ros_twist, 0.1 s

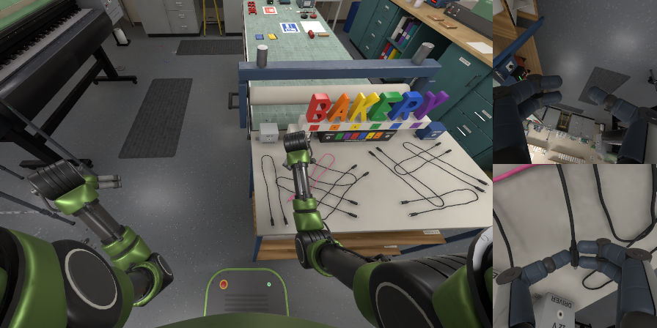R 601 -211 35, 4 5 -100, -73 68 0, 6, tips 0 -13 128, 12 11 130, -12 11 130. L 425 482 164, 48 -11 -87, -11 98 -19, 31, tips 0 25 130, 12 -24 131, -12 -24 131. Base. Head 0 55. Camera 105 1 750, 57 0 -82, 0 -100 0

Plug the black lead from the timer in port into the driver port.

right_twist: {linear: {x: 0.079, y: 0.127, z: 0.054}, angular: {x: 0.16, y: 0.15, z: -1.00}}
right_gripper: {position: 0.000}
right_thumb: {thumb_x: 0.000, thumb_y: 0.000, thumb_z: 0.000}
right_index: {index_x: 0.000, index_y: 0.000, index_z: 0.000}
right_middle: {middle_x: 0.000, middle_y: 0.000, middle_z: 0.000}
left_twist: {linear: {x: 0.000, y: 0.000, z: 0.000}, angular: {x: 0.00, y: 0.00, z: 0.00}}
left_gripper: {position: 0.032}
left_thumb: {thumb_x: 0.000, thumb_y: 0.000, thumb_z: 0.000}
left_index: {index_x: 0.000, index_y: 0.000, index_z: 0.000}
left_middle: {middle_x: 0.000, middle_y: 0.000, middle_z: 0.000}
cmd_vel: {linear: {x: 0.000, y: 0.000}, angular: {z: 0.00}}
head: {pan: 0.00, tilt: 0.00}
